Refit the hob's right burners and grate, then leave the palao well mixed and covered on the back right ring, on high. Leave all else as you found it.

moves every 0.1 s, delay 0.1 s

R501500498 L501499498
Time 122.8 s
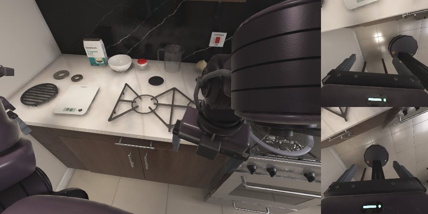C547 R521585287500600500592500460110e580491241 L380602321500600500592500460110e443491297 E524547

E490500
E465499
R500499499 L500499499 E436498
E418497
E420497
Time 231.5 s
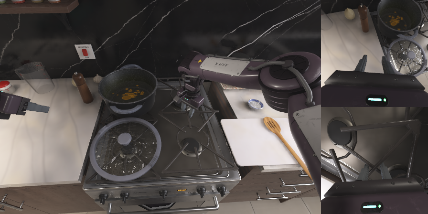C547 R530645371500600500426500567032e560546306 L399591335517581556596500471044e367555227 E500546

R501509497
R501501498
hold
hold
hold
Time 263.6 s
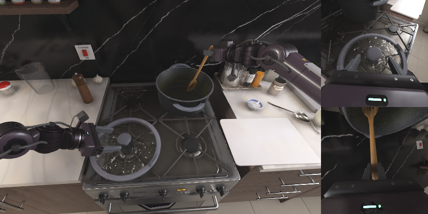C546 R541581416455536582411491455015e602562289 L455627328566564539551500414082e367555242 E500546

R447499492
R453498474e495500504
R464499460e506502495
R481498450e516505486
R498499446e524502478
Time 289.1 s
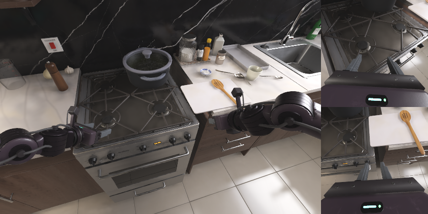C546 R552622346483576563597500525034e625561257 L435632345526566571594500465076e368556244 E500546

R487521493510499502500
R481529491513499504500
R481530489514499504500e500519489
R482528489514499504500e496528492
R483528489513500504500e492535496
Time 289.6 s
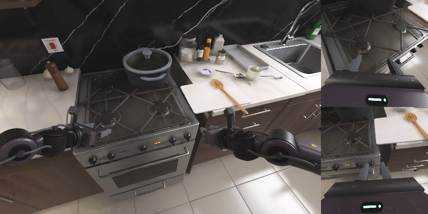C546 R543636342478559577596501527034e625570252 L435632345526566571594500465076e368556244 E500546

R482530489514500504500e486544498
R481533488516499504500e480551497
R479536487517499504500
R476538487518500504500
R475538491518500504500
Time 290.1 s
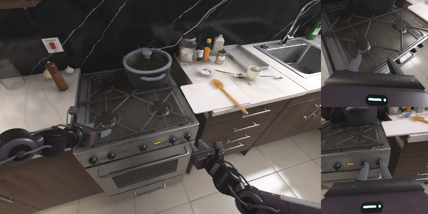C546 R533653337474537589596501528034e613597252 L435632345526566571594500465076e368556244 E500546

R475535498517500504500
R477530506516500504500
R479526512515500504500
R484520513512500504500
R489513510508500503500
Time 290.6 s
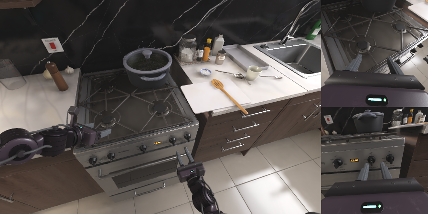C546 R520671339472506596596500528034e588618252 L435632345526566571594500466076e368556244 E500546

R495507505504500501500
hold
hold
hold
hold
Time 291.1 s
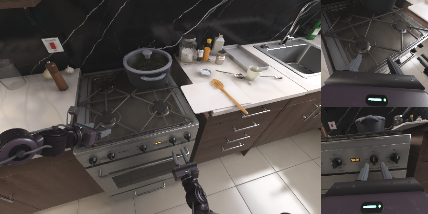C546 R518673342472500596596500528034e583620252 L435632345526566571594500465076e368556244 E500546

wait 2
R501499500
R502500501
hold
R501499499
hold
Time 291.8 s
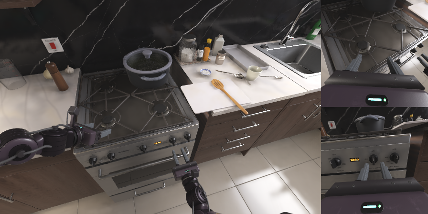C546 R518673342472500596596500528034e583620252 L435632345526566571594500465076e368556244 E500546

hold
R500500503
R498500508
R496499514
R494500518
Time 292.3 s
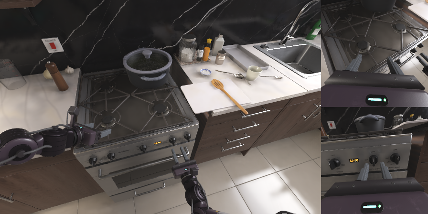C546 R517674346472500596596500528034e581620254 L435632345526566571594500465076e368556244 E500546

R494499518e489500513
R496499515
R498500509
R500500502
hold
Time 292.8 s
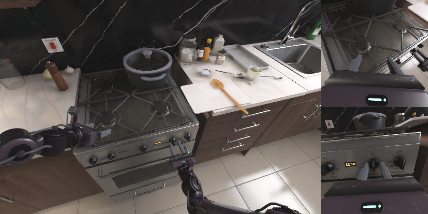C546 R515674352472500596596500528034e578620258 L435632345526566571594500465076e368556244 E500546

R500499499500500500466
hold
hold
R501499499
hold
